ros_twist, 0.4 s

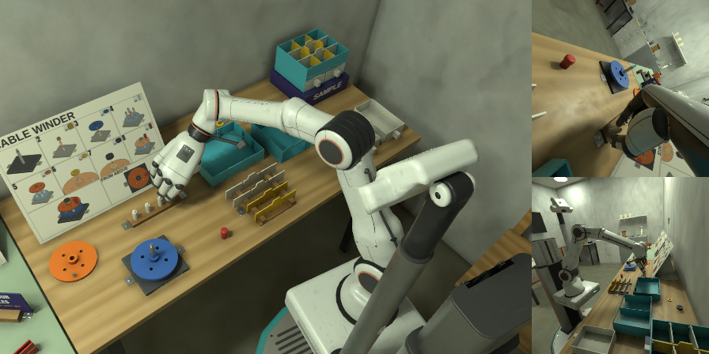R 562 358 824, 23 26 -94, -63 78 6, 8, tips 21 45 177, 22 87 178, 9 62 106, -14 57 94, -30 55 85. Base. Camera -264 582 1913, 54 -35 -77, -47 -88 7

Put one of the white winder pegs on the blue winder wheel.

twist: {linear: {x: 0.000, y: -0.001, z: -0.005}, angular: {x: 0.00, y: 0.00, z: 0.00}}
gripper: {position: 0.003}
thumb: {thumb_x: 0.000, thumb_y: 0.012, thumb_z: 0.002}
index: {index_x: 0.001, index_y: -0.012, index_z: 0.000}
middle: {middle_x: 0.000, middle_y: 0.000, middle_z: 0.000}
ring: {ring_x: 0.000, ring_y: 0.000, ring_z: 0.000}
little: {little_x: 0.000, little_y: 0.000, little_z: 0.000}
cmd_vel: {linear: {x: 0.000, y: 0.000}, angular: {z: 0.000}}
